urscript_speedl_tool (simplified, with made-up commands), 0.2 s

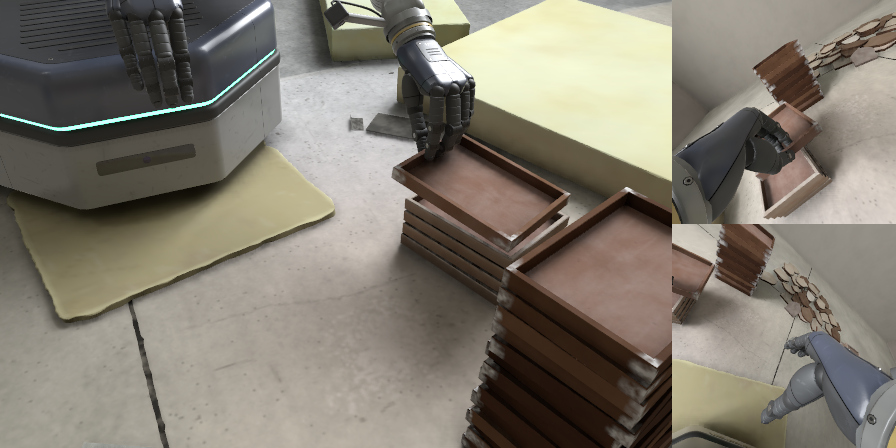R -194 332 699, 0 100 0, 36 0 -93, 96, tips 15 -12 123, 21 106 124, 4 106 125, -13 107 122, -28 104 102. L 120 453 724, 3 94 -33, -48 30 82, 1, tips 17 -38 124, 22 -56 126, 4 -51 125, -12 -48 122, -28 -50 109. Camera 608, 0 63 78, 100 1 0

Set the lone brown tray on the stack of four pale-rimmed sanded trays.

right: speedl(in_tool([0.000, 0.000, 0.000, 0.00, 0.00, 0.00]), a=5)
right: rq_move(0)
right: set_thumb([0.000, 0.000, 0.000])
right: set_index([0.000, 0.000, 0.000])
right: set_middle([0.000, 0.000, 0.000])
right: set_ring([0.000, 0.000, 0.000])
right: set_little([0.000, 0.000, 0.000])
left: speedl(in_tool([-0.113, 0.063, -0.013, 0.03, -0.10, -0.20]), a=5)
left: rq_move(255)
left: set_thumb([0.000, 0.000, 0.000])
left: set_index([0.000, 0.000, 0.000])
left: set_middle([0.000, 0.000, 0.000])
left: set_ring([0.000, 0.000, 0.000])
left: set_little([0.000, 0.000, 0.000])
